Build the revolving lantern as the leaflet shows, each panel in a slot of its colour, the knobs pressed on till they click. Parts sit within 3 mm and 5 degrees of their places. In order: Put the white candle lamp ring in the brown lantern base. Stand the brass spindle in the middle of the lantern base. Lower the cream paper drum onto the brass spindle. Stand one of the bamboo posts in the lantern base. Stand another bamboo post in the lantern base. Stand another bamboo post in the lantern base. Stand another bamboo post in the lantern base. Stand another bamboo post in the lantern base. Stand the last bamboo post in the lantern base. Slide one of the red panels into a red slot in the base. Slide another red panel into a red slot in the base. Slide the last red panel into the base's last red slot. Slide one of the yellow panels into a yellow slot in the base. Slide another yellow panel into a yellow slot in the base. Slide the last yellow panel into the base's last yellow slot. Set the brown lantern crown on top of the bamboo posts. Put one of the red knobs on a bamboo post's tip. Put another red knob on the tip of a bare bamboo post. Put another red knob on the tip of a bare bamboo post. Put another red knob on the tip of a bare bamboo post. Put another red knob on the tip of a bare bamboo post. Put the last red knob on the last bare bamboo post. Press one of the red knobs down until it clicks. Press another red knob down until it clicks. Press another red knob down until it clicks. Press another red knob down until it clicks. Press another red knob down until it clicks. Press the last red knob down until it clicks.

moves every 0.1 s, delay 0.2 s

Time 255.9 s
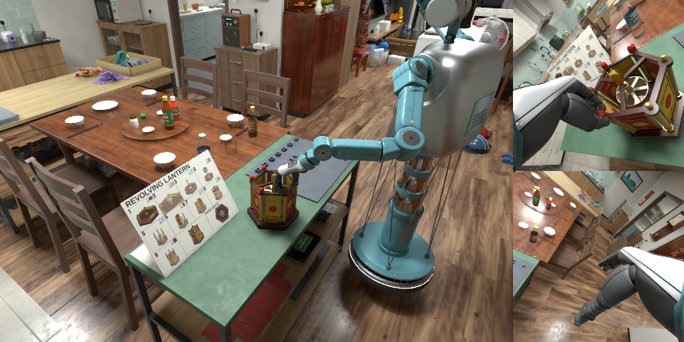C534 R641561689500600500437500577096t515488623i521606624m504606625e709559691 L525686495494600497599506491014t514468625i521440626m503438627e623635490

Lt501509499i500490499m501492499
L500500500t501510499i500489499m501491498
Li500493500
Li500497500
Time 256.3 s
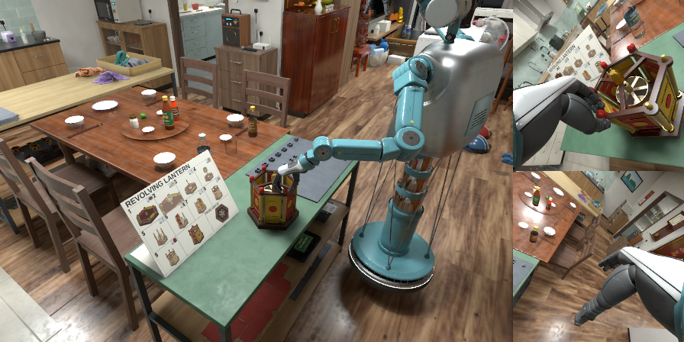C534 R641561689500600500437500577096t515488623i521606624m504606625e709559691 L525686495494600497599506491031t514476624i521430625m504430626e623635490

Lt501501500m500499500
hold
hold
L500487500
L502474503500501500500
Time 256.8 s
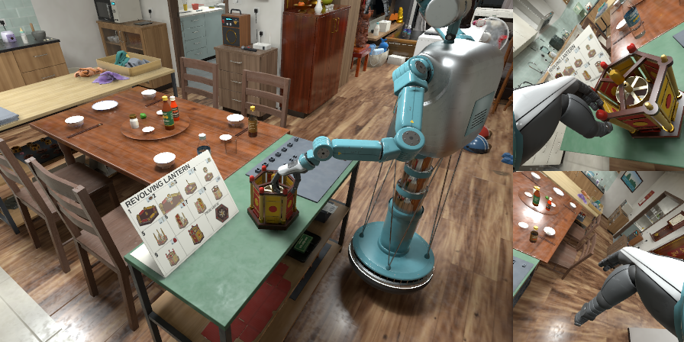C534 R641561689500600500437500577096t515488623i521606624m504606625e709559691 L525686495494600497599506491037t515480624i521427625m504427625e623635490

L511471515500507500500
L521476528500513499500e514498496
L528489537500516499500e518508501
L530501541500518499500e519509502
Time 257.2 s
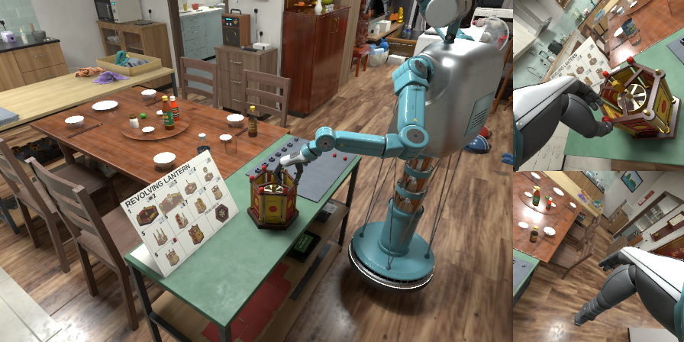C534 R641561689500600500437500577096t515488623i521606624m504606625e709559691 L529676501493600497598506481037t515479624i521427625m504427625e627633488

L531510542500519499500
L531513542500519499500
L532516542500519499500
L531516542500519499500
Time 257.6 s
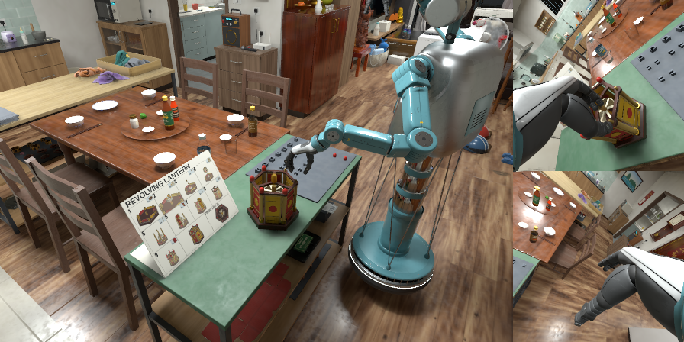C534 R641561689500600500437500577096t515488623i521606624m504606625e709559691 L542678518493600498590505456037t515480624i521427625m504427625e634636489

L531516542500518498500
L531516542500518498500
L530517542500519499500
L530516542500519499500
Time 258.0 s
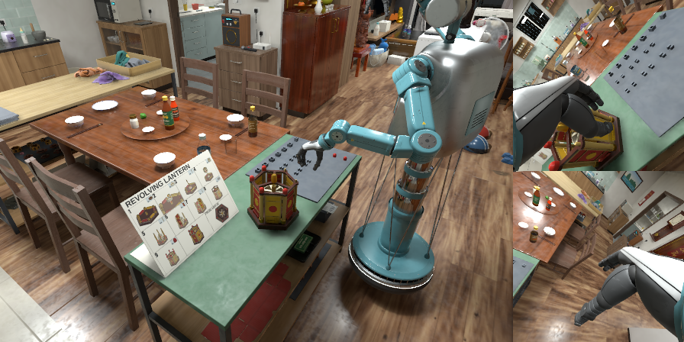C534 R641561689500600500437500577096t515488623i521606624m504606625e709559691 L554685537495600499575503433037t515480624i521427625m504427625e638637490

L531516542500518499500
L531516541500518499500
L530516541500519499500
L530515542500519499500
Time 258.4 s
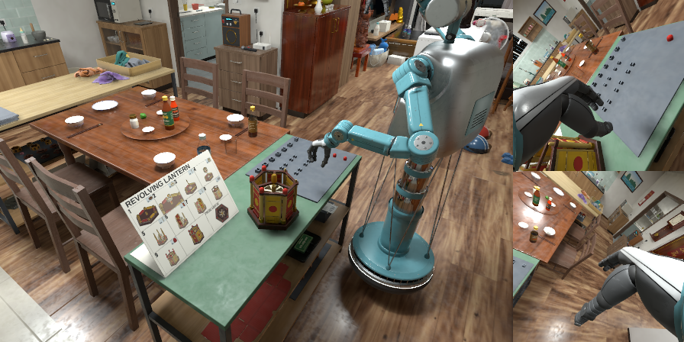C534 R641561689500600500437500577096t515488623i521606624m504606625e709559691 L567692555495600499554502416037t515480624i521427625m504427625e638639491

L530515542500518499500
L531516541500518498500
L531516541500518498500
L530516542500518499500
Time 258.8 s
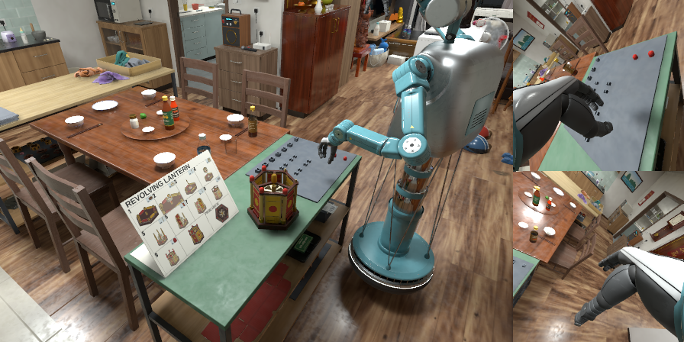C534 R641561689500600500437500577096t515488623i521606624m504606625e709559691 L580699573497600500529501404037t515480624i521427625m504427625e631643495

L530516542501519499500
L531515541501519499500
L531515541500518499500
L530516541500518499500
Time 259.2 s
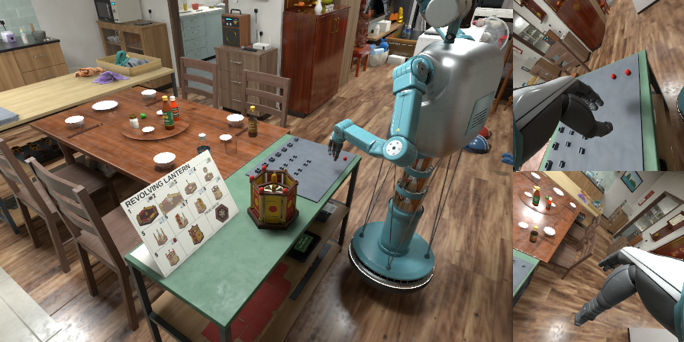C534 R641561689500600500437500577096t515488623i521606624m504606625e709559691 L594706593498600500498500400037t515480624i521427625m504427625e623650503

L530517542500518499500
L530518542500518499500
L530519541500518499500e495520542
L527521537500516499500e499518541
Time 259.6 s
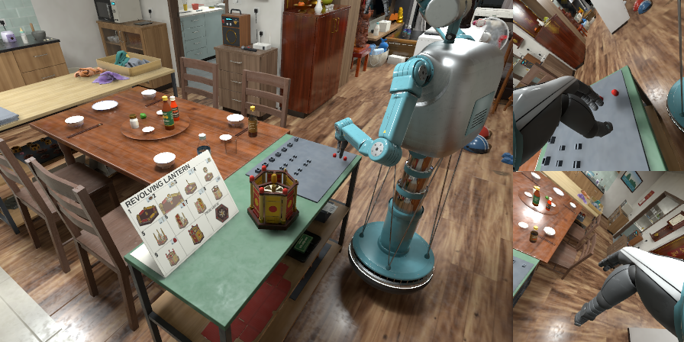C534 R641561689500600500437500577096t515488623i521606624m504606625e709559691 L605713609499600500475500403037t515480624i521427625m504427625e616659518

L520519527500512499500
L512516515500507499500
L505509506
L502503502501501500500
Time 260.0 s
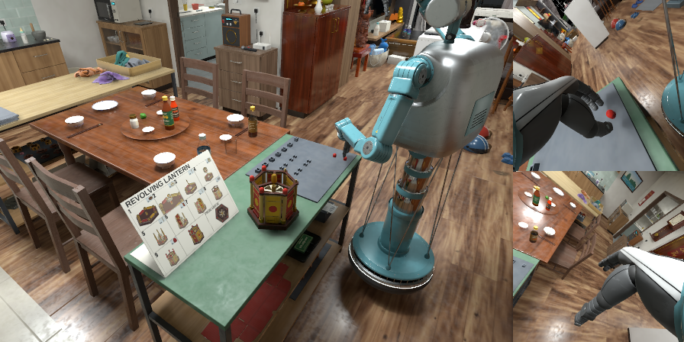C534 R641561689500600500437500577096t515488623i521606624m504606625e709559691 L614722622500600499457500410037t515480624i521427625m504427625e616665532

hold
hold
hold
L500507500t500499500
L501514500t500494500i500504500m500501500
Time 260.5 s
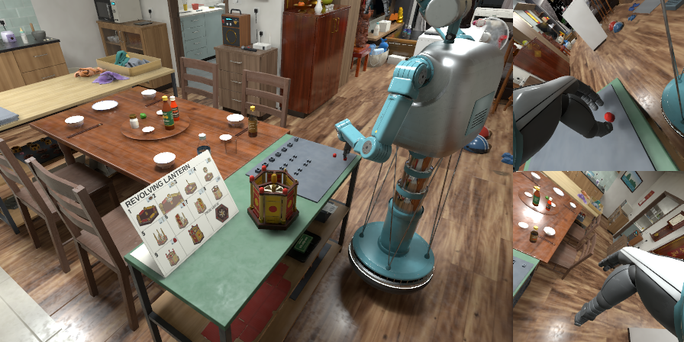C534 R641561689500600500437500577096t515488623i521606624m504606625e709559691 L614722622500600500457500410037t515480624i521427625m504427625e616665532

L501515500t500498500i500502500m500502500
L500513500t500497500i500502500
Lt501490498i500506499m500504499
L500502500t500499500i500501500m500501500
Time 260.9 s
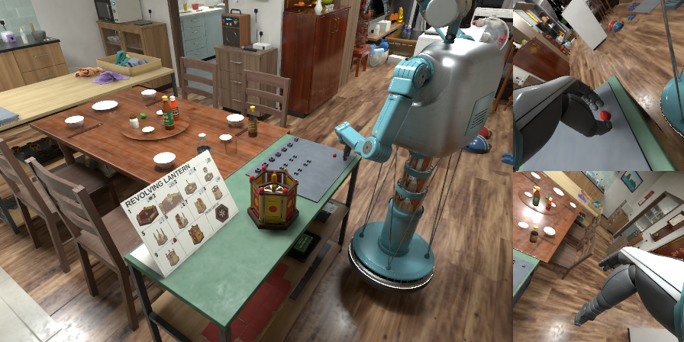C534 R641561689500600500437500577096t515488623i521606624m504606625e709559691 L614727622500600500457500410032t515476624i521430625m504428625e617665533

Lt500503500i500499500m500501500
hold
Lt501494501i500504501m500505501
Lt500494501i501504501
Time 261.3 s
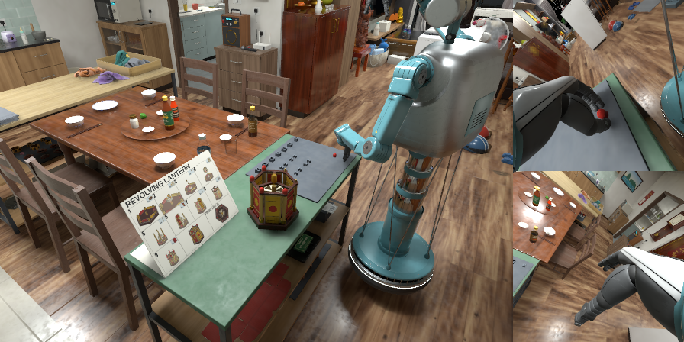C534 R641561689500600500437500577096t515488623i521606624m504606625e709559691 L614728622500600500457500410029t515475624i521431625m504430625e617665533

Lt500493501i501504501m500505501
Lt500493500i500504500m500505501
Li500504500m500505500
Li500504500m500506499
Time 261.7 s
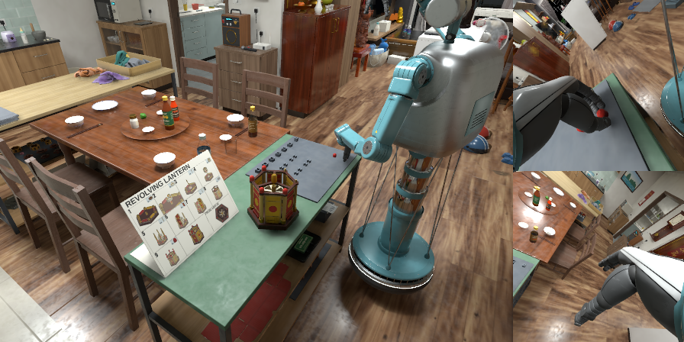C534 R641561689500600500437500577096t515488623i521606624m504606625e709559691 L614728622500600500457500410019t516469625i522435626m504435626e617665533

Lt500496499i500505500m500507498
Lt500495498i500505499m500507498
Lt499494498i499506499m500507498
Lt499492498m500507498
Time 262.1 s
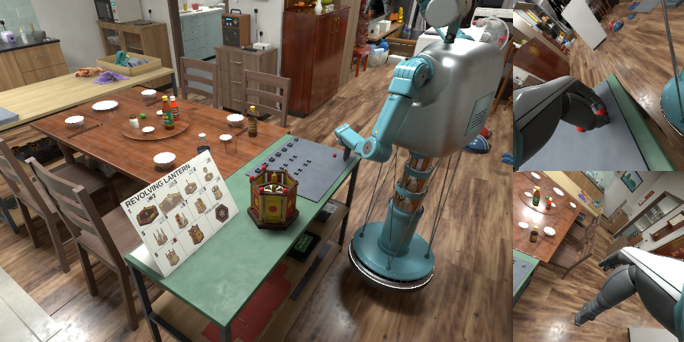C534 R641561689500600500437500577096t515488623i521606624m504606625e709559691 L614728622500600500457500410011t516466625i522439627m504440626e617665533

Lt499489497m501508497
Lt499487496m501508496
hold
L499499499500499500500
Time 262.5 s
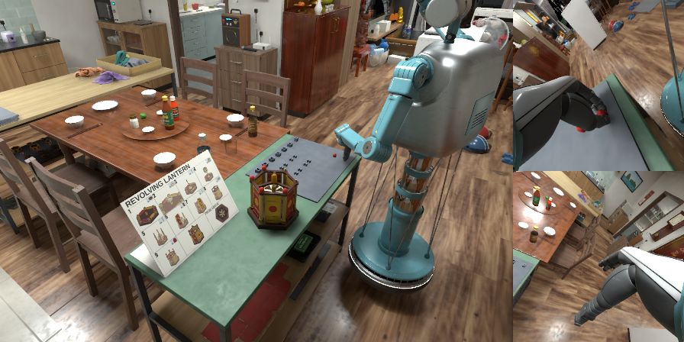C534 R641561689500600500437500577096t515488623i521606624m504606625e709559691 L614728622500600500457500410010t516466625i521441627m504442626e617665533

L496491496500496500500
L492482493500493500500
L487480487500488500500
L482482482500483500500
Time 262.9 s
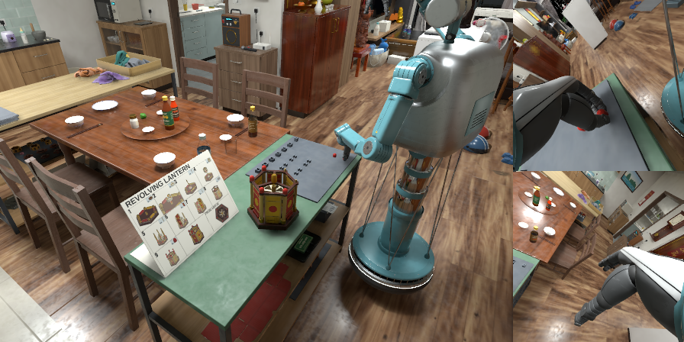C534 R641561689500600500437500577096t515488623i521606624m504606625e709559691 L613726621500600500461500408009t516465625i521440627m504442626e617665531

L480484480500481500500e514495477
L480486480500481500500
L480488480500481500500
L480488480500481501500
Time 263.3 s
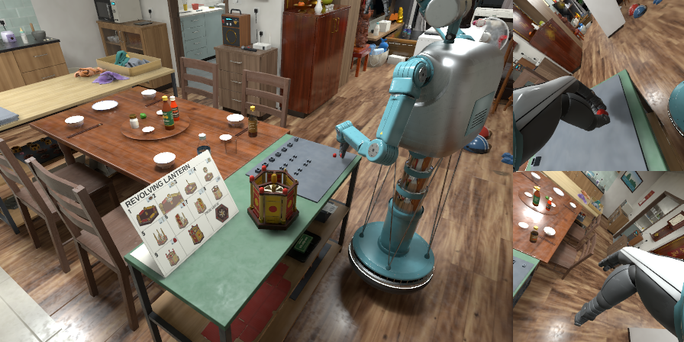C534 R641561689500600500437500577096t515488623i521606624m504606625e709559691 L606718613500600501484501401009t516465625i521440627m504442626e622662521

L480489481500481501500
L480489481500481500500
L479489480500480500500
L480490480500481501500
